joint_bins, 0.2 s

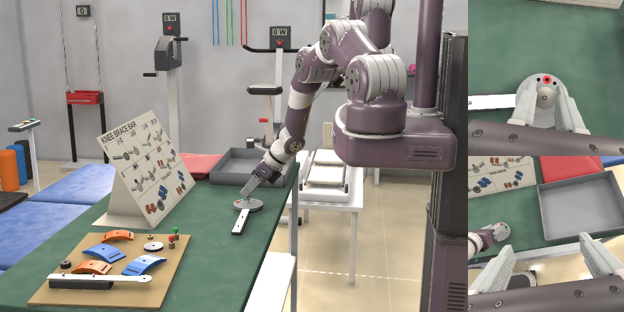R joints 79 7 24 129 77 40 30, 250 -443 315, 64 -1 -77, 0 -100 0, 94. L joints -60 63 39 53 87 -29 138, 418 -216 58, 62 -10 -78, -16 -99 1, 29. Torso joints 852. Base. Camera 89 1379 614, 22 -94 -26, -98 -22 -2

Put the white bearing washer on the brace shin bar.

128 128 128 128 128 128 128 255 128 131 127 126 128 128 128 62 128 128 128 128
